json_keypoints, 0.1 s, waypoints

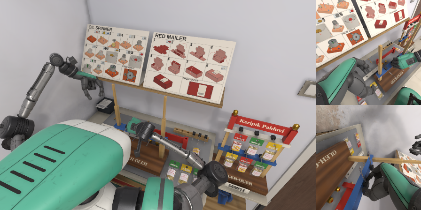R 470 -53 211, 67 -18 -72, 26 97 1, 12, tips 15 27 124, 16 63 125, 7 45 63, -10 42 56, -22 41 51. L 493 164 396, -30 -29 -91, -85 51 12, 44, tips 15 -17 125, 23 -77 126, 6 -76 126, -10 -40 66, -21 -39 60. Base. Camera -146 -213 841, 80 8 -59, 12 -99 3
{"right": {"points": [388.7, -31.7, 297.5, 465.5, -68.3, 211.3, 473.8, -37.5, 211.6], "thumb": [15.3, 27.0, 124.1], "index": [15.6, 63.0, 125.3], "middle": [6.6, 44.8, 62.9], "ring": [-9.7, 41.6, 56.4], "little": [-21.5, 41.5, 51.4]}, "left": {"points": [529.3, 199.7, 504.8, 465.6, 180.7, 399.9, 520.0, 147.9, 392.3], "thumb": [14.9, -17.4, 124.6], "index": [23.3, -76.7, 125.7], "middle": [6.5, -76.2, 125.7], "ring": [-10.0, -40.0, 65.9], "little": [-21.2, -39.3, 59.6]}, "base": [0.0, 0.0, 0.000]}

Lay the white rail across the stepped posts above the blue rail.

{"right": {"points": [381.9, -29.7, 304.4, 458.2, -67.1, 218.1, 466.6, -35.9, 218.1], "thumb": [15.4, 26.6, 124.1], "index": [15.6, 67.0, 125.3], "middle": [6.6, 43.8, 66.9], "ring": [-9.7, 41.6, 59.4], "little": [-21.5, 40.5, 52.4]}, "left": {"points": [533.6, 200.6, 497.5, 470.2, 181.5, 392.4, 524.6, 149.1, 384.9], "thumb": [15.0, -17.6, 124.6], "index": [23.3, -76.8, 125.7], "middle": [6.4, -75.8, 125.6], "ring": [-10.1, -39.9, 65.8], "little": [-21.7, -39.4, 59.2]}, "base": [0.1, 0.2, 0.000]}
